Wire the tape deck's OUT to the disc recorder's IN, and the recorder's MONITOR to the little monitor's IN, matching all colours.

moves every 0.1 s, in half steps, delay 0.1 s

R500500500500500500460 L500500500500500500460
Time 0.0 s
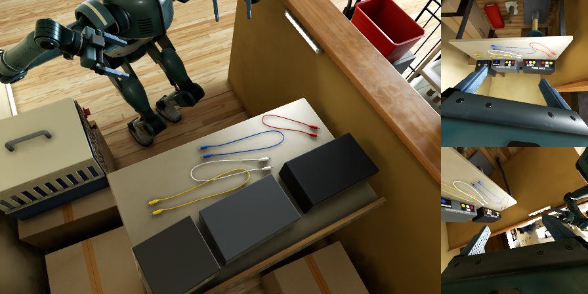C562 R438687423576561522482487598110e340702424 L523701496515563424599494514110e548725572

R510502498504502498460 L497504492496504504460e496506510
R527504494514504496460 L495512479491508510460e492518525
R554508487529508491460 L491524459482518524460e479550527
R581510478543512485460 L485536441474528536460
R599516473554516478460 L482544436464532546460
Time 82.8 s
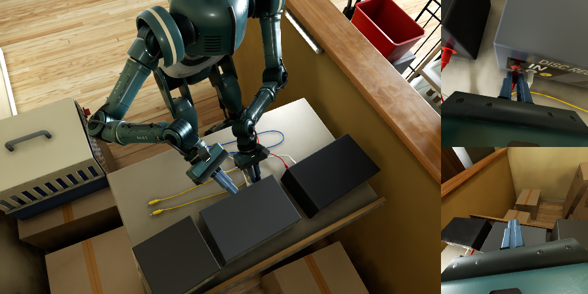C562 R524701323573544447442499419000e424713377 L550766358532577445413500450011e567734455

R564570508506456519500
R573584512505448522500
R574588514505444522500
R574592514504442520500
R572590515503442519500
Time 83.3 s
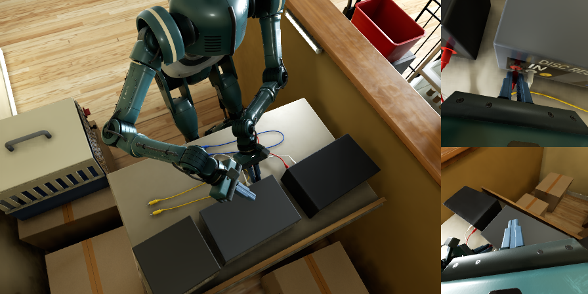C562 R541720326578560483482497402000e441715371 L550766358532577445413500450011e567734455

R567586518503444519500
R562580516502448517500
R545562512501460513500
R527544508500474509500
R511532503500488504500
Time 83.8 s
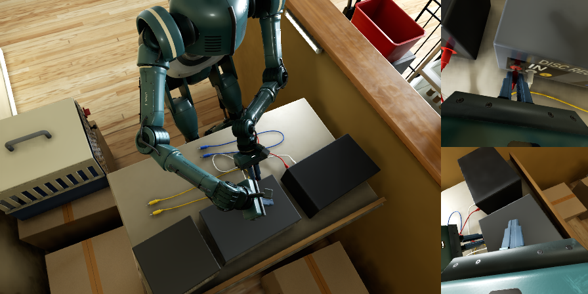C562 R556740330569570518526500403000e464714369 L550766358532577445413499450011e567734455

R503530501
R499532498
R497532499
R498528501
R498518501
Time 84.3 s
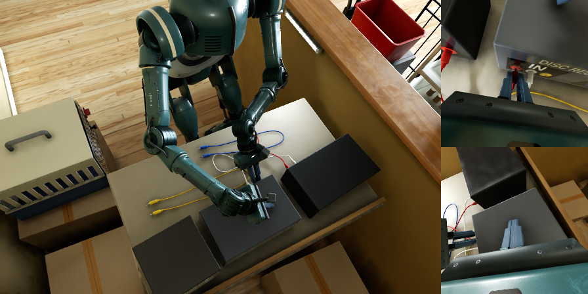C562 R557747330568571521529500404000e465716370 L550766358532577445413500450011e567734455

R498520501
hold
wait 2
L506498494499500498500
L507498492
L509498488497500499500
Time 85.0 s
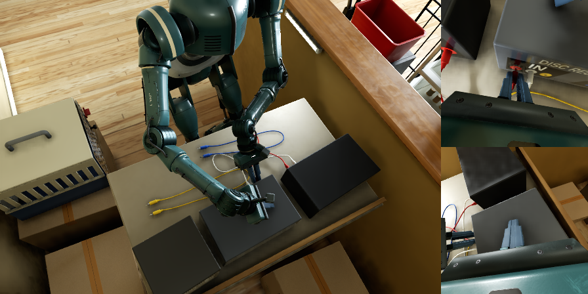C562 R557747330569570520529499404000e465716370 L550766358531577444413500450011e567733455

L508498486496500497500
L509496484
L511496483495500498500
L512496480495500498500
L511496483
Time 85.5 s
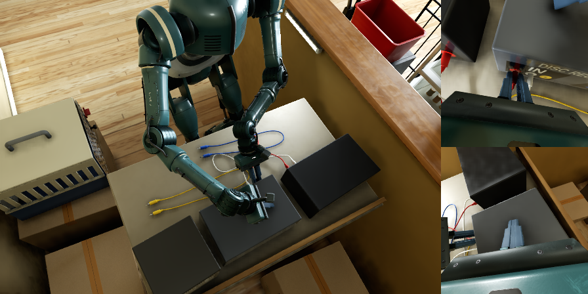C562 R557747331569570520529499404000e465716370 L551766357531577444413499451011e567733454

L511496483
hold
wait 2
L509496484
L511496483
hold
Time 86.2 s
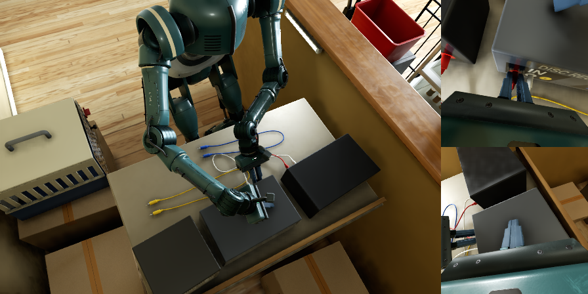C562 R557747331569570520529499404000e465716370 L551766356532577444413500451011e567732454

L509496484
L502498495497500499500
L497498504500500500500
L496498505
L496498505
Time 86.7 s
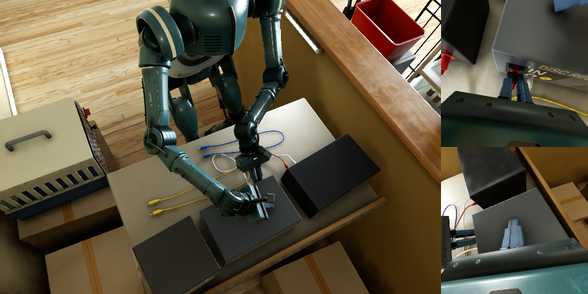C562 R558747330569569520529499404000e465716370 L552766356531577444413500451011e567733454

hold
hold
L498498501e506496499
L501498497498500501500
L503496494497500499500
L507496487
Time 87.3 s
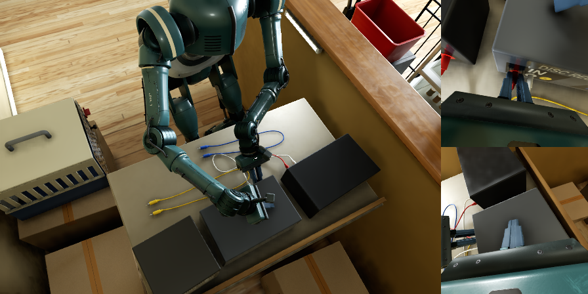C562 R557747331569570520529499404000e465716370 L552766356531577444413500451011e568732454

L509496484496500497500
L511496483494500497500
hold
hold
L503496494497500499500
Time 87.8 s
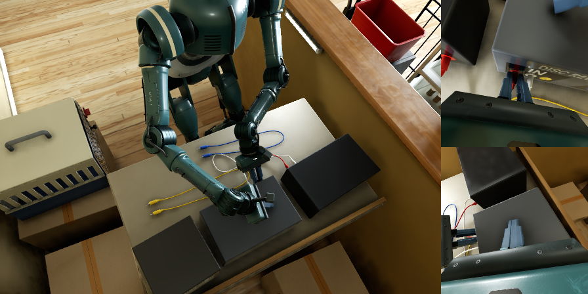C562 R557747331569570520529499404000e465716370 L552766356532577444413500451011e568732453

L497498504501500502500
L496498505
L496498505
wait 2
L498498501500500500500
L501498497499500498500
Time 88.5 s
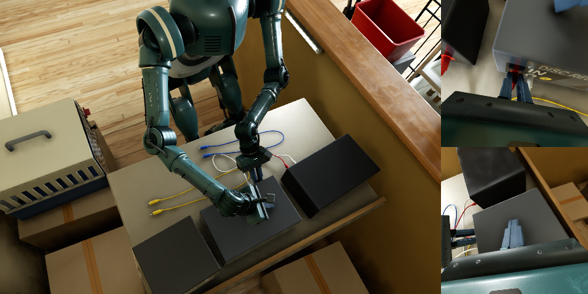C562 R558747330569570520529499404000e465716370 L552766356531577444413500451011e568732454

L503496494497500499500
L507496487496500497500
L509496484
L510496481494500497500
hold
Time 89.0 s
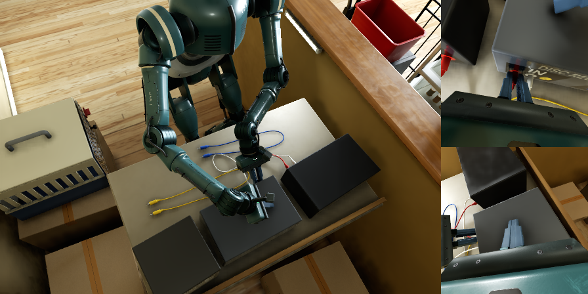C562 R557747331569570520529499404000e465716370 L552766356532577444413500451011e567732453

L509496484495500498500
L503496496498500501500
L497498506501500502500
L495498507
hold
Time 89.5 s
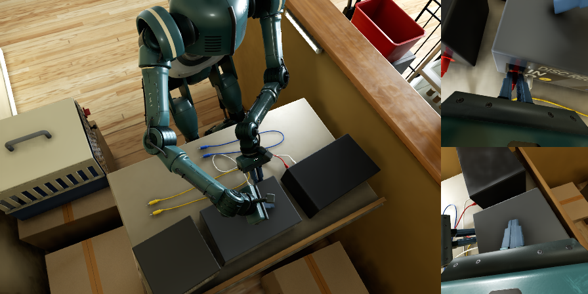C562 R558747330569570520529499404000e465716370 L552765355531577444413500451011e568732454

hold
L497500504
L498500501500500500500
L501498497
L503498494
L506498490497500499500
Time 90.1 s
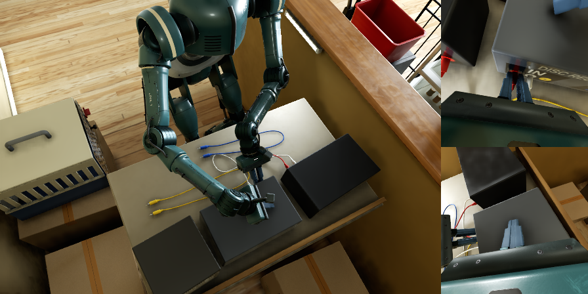C562 R557747330569570520529499404000e465716370 L552765355531577444413500451011e567732453

L508498486
L509498484
L511498483494500497500
L512498480494500497500
L509498484
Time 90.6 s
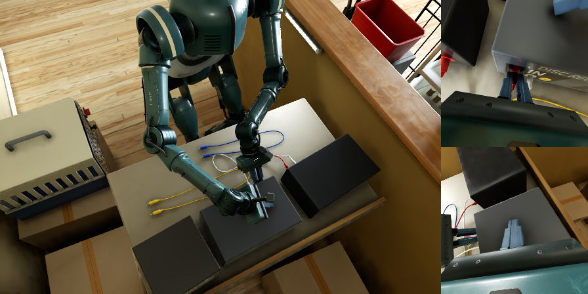C562 R557747331569570520529499404000e465716370 L553765355531576443413500451011e567732453

L502498495498500501500
L494500506501500502500
L493500508
hold
hold
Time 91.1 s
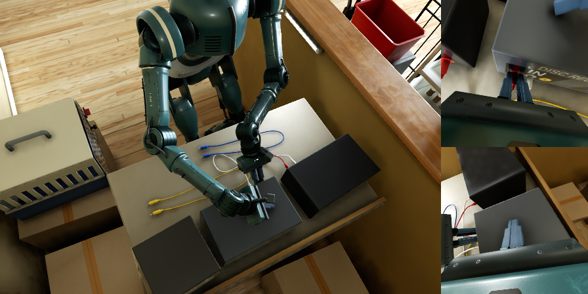C562 R558747330569569520529499404000e465716370 L553766355531576443413499451011e568732454

L497500504
L499498498500500500500
L502498495499502498500
L506498490
L508498486497502499500
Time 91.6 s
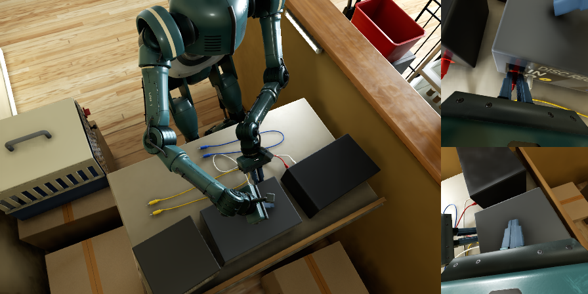C562 R557747331569570520529499404000e465716370 L553765355531577444412500452011e567732453

L509498484495502498500
hold
hold
L503498494497500499500e508496498
L499500503500500500500
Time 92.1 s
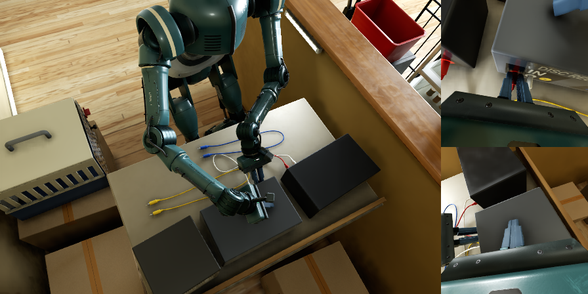C562 R557747331569570520529499404000e465716370 L553765355530577443412500453011e568732453

L497500504
hold
hold
L497500504501500502511
hold
L499500503
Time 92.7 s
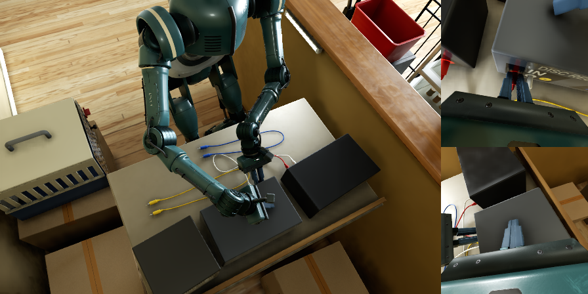C562 R557747330569570520529499404000e465716370 L553765355530577443412499453018e569732454

hold
R497516499 L501498502
R497508499 L498488505
R498496501 L495470507
R500480500 L493448508
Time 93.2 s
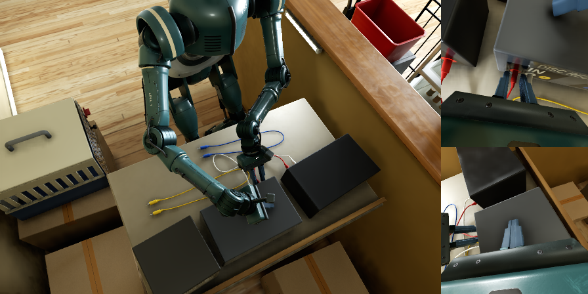C562 R557747330568570521529500404000e465716370 L552763356530577444412499453022e569732454

R502464499 L495438507
R501458497 L498448505
R501464497 L499468503
R501472497 L500484500
R500484500
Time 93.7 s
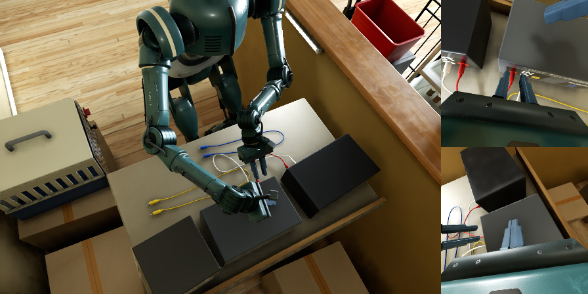C562 R558739330567571520529500404000e465713368 L551751358530577444412499453022e570730452

R501494502
hold
hold
R500500500
R497500499499504498526 L505498504502502504500
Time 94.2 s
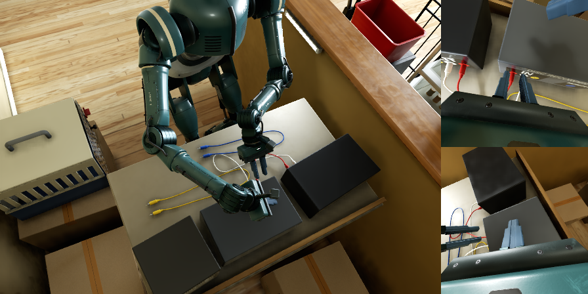C562 R558737330567571520529500404000e465712368 L551751358530577444412499453022e570730452

R492502498495512496500 L512494514501504511500
R482504496492524490500 L526486527502506524500
R470504491489538483500 L537480539502508540500
R460504490487550480500 L544478542494508547500e555526563
R453506489487556477500 L546484541479506546500
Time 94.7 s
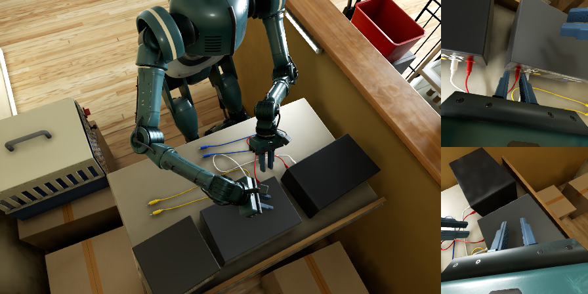C562 R552738329577564495502491400026e449720373 L559747365506581442412476458022e580734461

R449502490489556476500 L545494537465496535500
R445500487493556474500 L548506533454484521500
R440498487494558476500 L552514536454476503500
R437500485496558480500 L555516543462468485500
R430502484499560482500 L562514555476462472500
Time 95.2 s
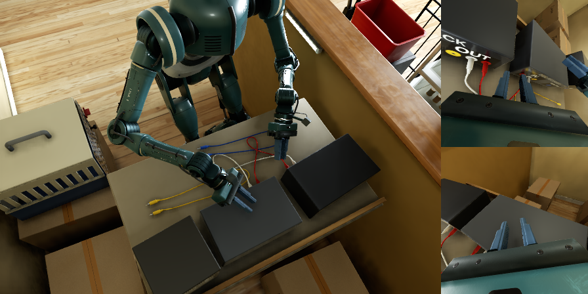C562 R537738326574546451451489414026e431730387 L572748375507556417422451461022e581747489

R422504483502562483500 L567506568494458464500
R416504489504564486500 L572498577512458464500
R411504496507564487500 L578492583526458468500
R408504503509562488500 L580488584536462474500
R408506507511562487500 L578486580541470480500
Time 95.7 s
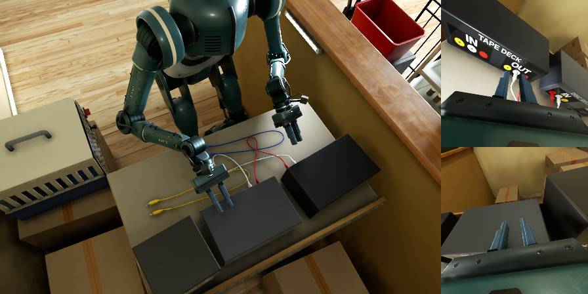C562 R515738324543540419412501453026e434745408 L591747396550556434431480431022e577750498

R410508511514564488500 L567486568536478487500e530486488
R414512511515564490500 L549492548528486493500
R418518509516562491500 L529496527519494497500
R424524507516562491500 L511498512509498500500
R430528506517562493500
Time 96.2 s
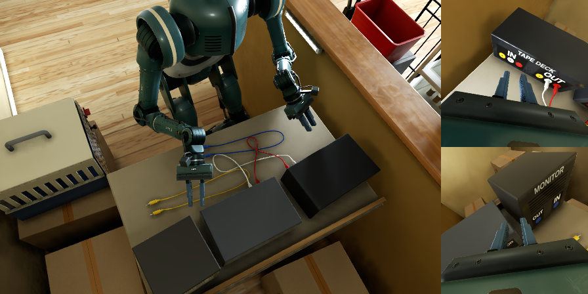C562 R492741326499548412401513508026e447753421 L602745407560564453438500422022e582748497

R438532507519562494500
R439536506522562495500
R444538506524560494500
R447540507524558494500
R447542507524558494500
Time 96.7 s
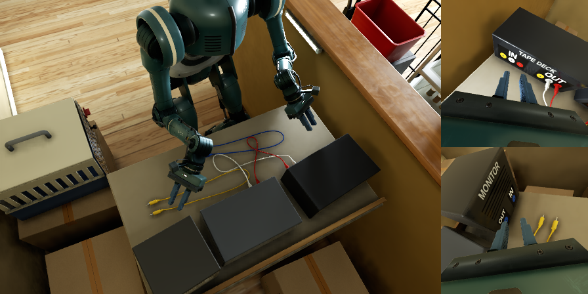C562 R475750327459564435422512561026e464753418 L602745407560564453438500421022e582748497

R449542507524558494500
R454540507524554494500e550482466
R461532508519544494500e554482475
R473524506513532495500e551484485
R486514503508518498500e535488492
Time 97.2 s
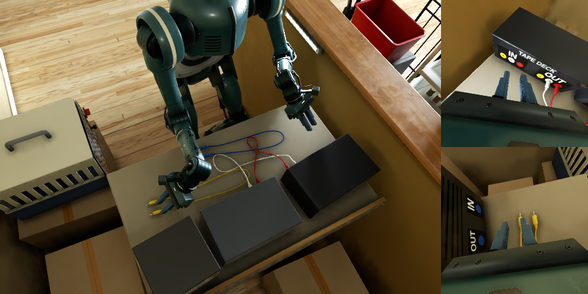C562 R464759329442576470456501590026e478749411 L602745407560564453438500421022e582748496

Re516494496
R498500501502502499500
hold
hold
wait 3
R496514500500498500500
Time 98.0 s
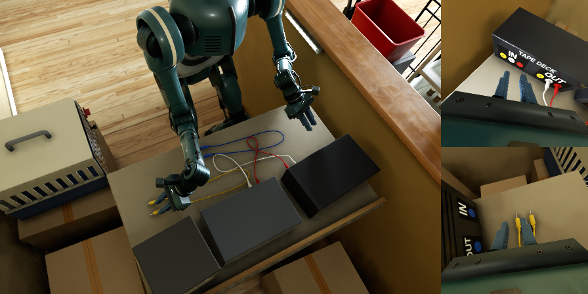C562 R463760329441577474459500591026e480748411 L602745407560564453438500421022e582748496

R493528499498496501500
R491540500
R492546502500498500500
R494540501
R497532499500498500500
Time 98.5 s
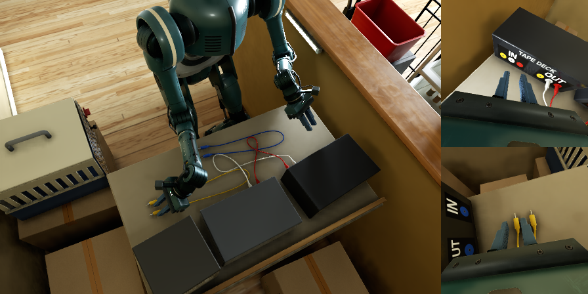C562 R461769329442576473457500590026e478750414 L602745407560564453438500421022e582748496

R500520500
R500512500
hold
hold
hold
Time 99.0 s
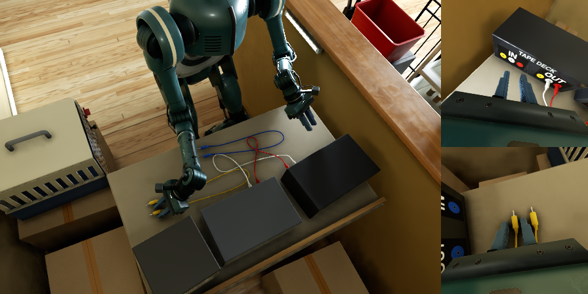C562 R461773329442576472457500590026e477750415 L602745407560564453438500421022e582748496

R500502500
R500504500
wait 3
R500502500
R500504500
hold
R500504500
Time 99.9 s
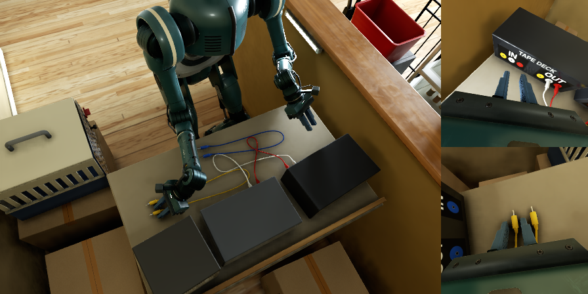C562 R461773329442576472457500590026e477750416 L602745407560564453438500421022e582748496

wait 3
R500502500500500500474
hold
hold
R498502501502500499500
hold
hold
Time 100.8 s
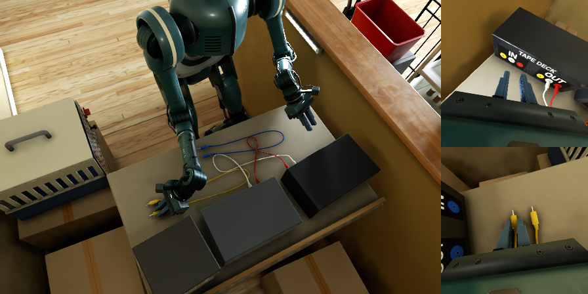C562 R461773329442576472456500590011e477750416 L602745407560564453438500421022e582748496

R500500500500500500500
R501492490498494501500
R505480479494484501500
R512460468488472502500
R520446466483462502500
R530438472482456501500
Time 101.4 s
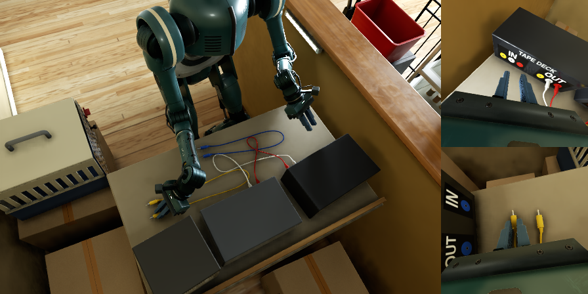C562 R463767324446574459444505583011e475751416 L602745407560564453438500421022e582748496

R540436481483452502500e468510517
R552442492486450503500e468508517
R563448502489450501500
R569456517495450503500
R573462533498448505500
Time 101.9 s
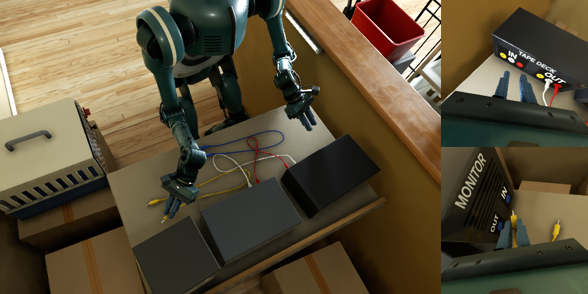C562 R476752322470566431414512549011e468753421 L602745407560564453438500421022e582748497

R575470550500448509500
R577478560504450511500
R581488568505450513500e479506523
R581498568505452513500e478506521
R584508566506452511500e484504520
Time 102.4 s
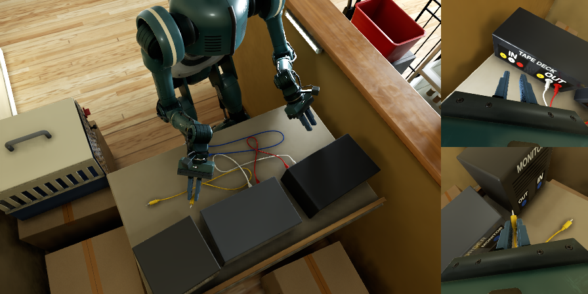C562 R497746337498566425400502505011e463755428 L602745407560564453438500421022e582748497

R588516561507454508500e493502516
R594524558508454507500
R592528552512458505500
R592530543513464502500
R586528532513472499500
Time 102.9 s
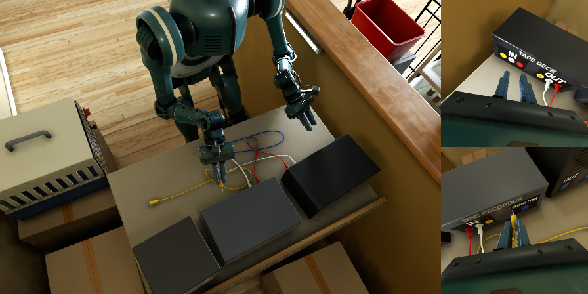C562 R521751352522572434406497465011e464755430 L602745407560564453438500421022e582748496

R566522521512480500500
R546514513509488500500
R522506506504494500500
hold
R500500500
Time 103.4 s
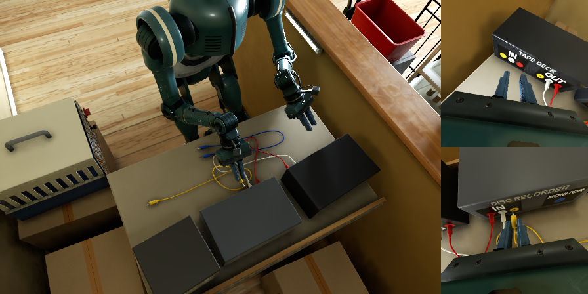C562 R533755357530577443412500453011e469754429 L602745407560564453438500421022e582748496

hold
hold
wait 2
R500512496
R501524493
R503538489502502499500
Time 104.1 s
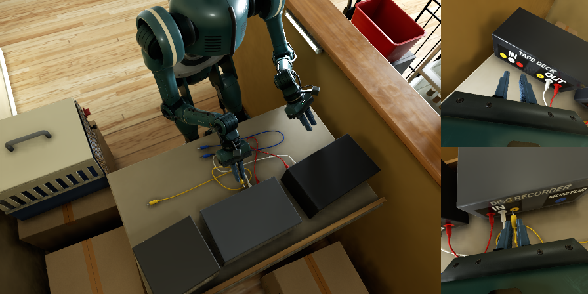C562 R534758356530577443412500453011e469754429 L602745407560564453438500421022e582748496

R504544486502504499500
R504538486
R503524489
R505512488
R508504486
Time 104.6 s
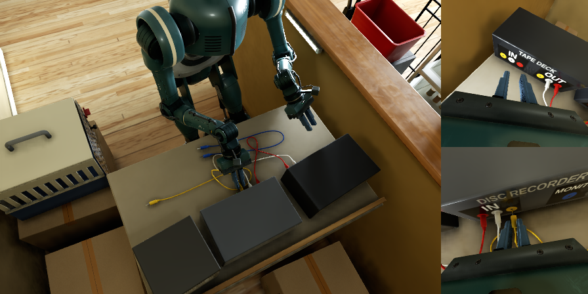C562 R535766352529577443411501454011e468755429 L602745407560564453438500421022e582748496

R507500487
R504500491
R502500492
hold
hold
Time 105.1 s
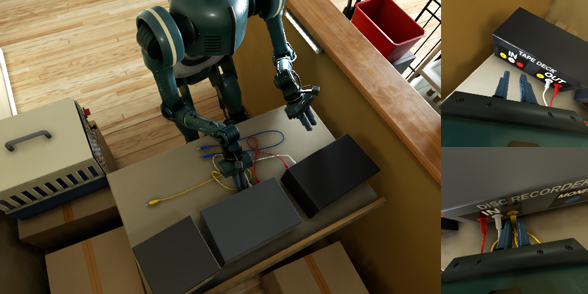C562 R536766351530577444411501454011e469754428 L602745407560564453438500421022e582748497

R503498494
R504498491497500499500
R507498487
R507498484496500497500
R508498482
R508498482
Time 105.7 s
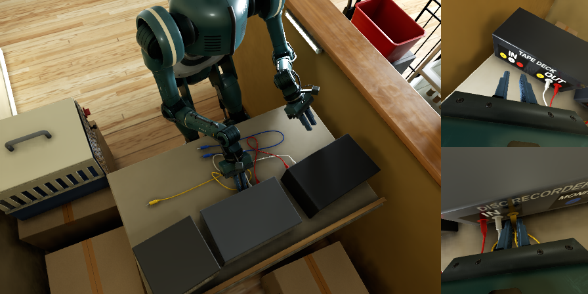C562 R536766350530577444411501454011e470754427 L602745407560564453438500421022e582748497

R506498485
R507498487495500498500
hold
hold
R507496484
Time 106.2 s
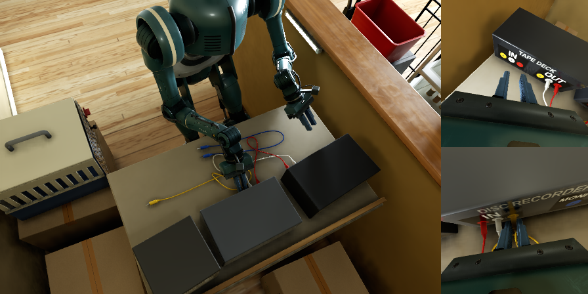C562 R537766349529577443411500454011e470754426 L602745407560564453438500421022e582748496

hold
R507496484
hold
R502498495497500499500
R496498502499500498500
R497500504
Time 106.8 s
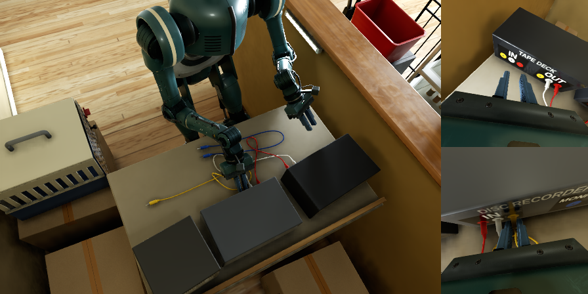C562 R537766349530577443411500454011e470754426 L602745407560564453438500421022e582748496

R497500504500500500500 L500500500
hold
hold
R497500504501500502511
hold
hold
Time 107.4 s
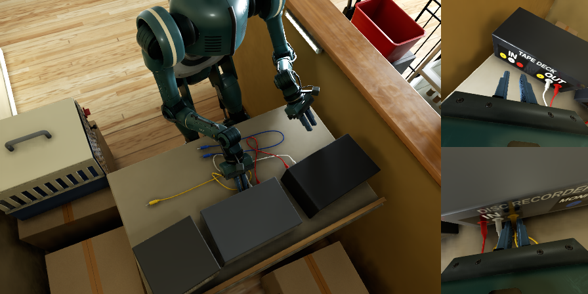C562 R537766349529577443411500454018e470754427 L602745407560564453438500421022e582748496

hold
R498498501
R497490504
R496478509
R497456511
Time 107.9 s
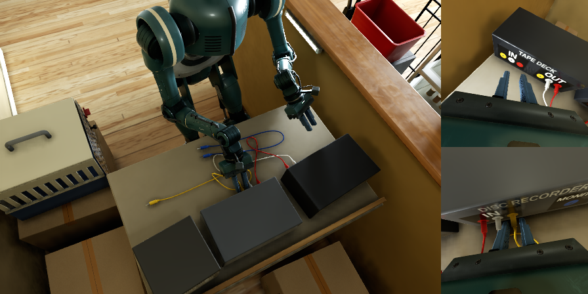C562 R536764350529577444411500454022e470754427 L602745407560564453438500421022e582748496

R496440509
R497442506
R499456503
R501476502
hold
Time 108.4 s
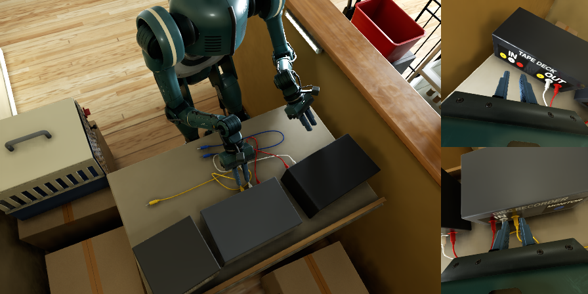C562 R535751352529577444411500454022e474753424 L602745407560564453438500421022e582748496

R500500500
hold
R496500497500502500504 L499500498
R481502494499504503500 L495498482495500498500
R462502489499508507500 L490494462489502497500
R432502480498520513500 L481488433479506495500
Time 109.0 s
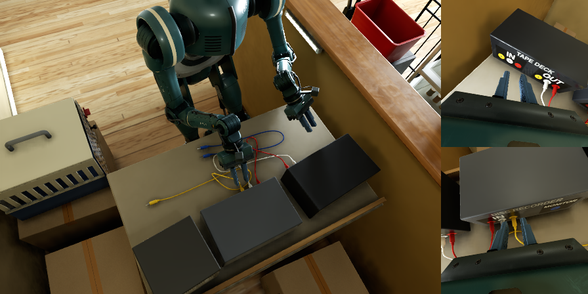C562 R531751351526578442410498457026e473753423 L601745403561562450438498422022e581748494

R406502470498532517500 L477482408471510493500
R392504461498544517500 L476476390468516495500e496492455
R389506456496554514500e487498484 L479470384469522497500e504484454
R393508459494562510500e491498487 L482464380470530496500e513478454
R396508464492566507500 L482462380474536498500e521474454
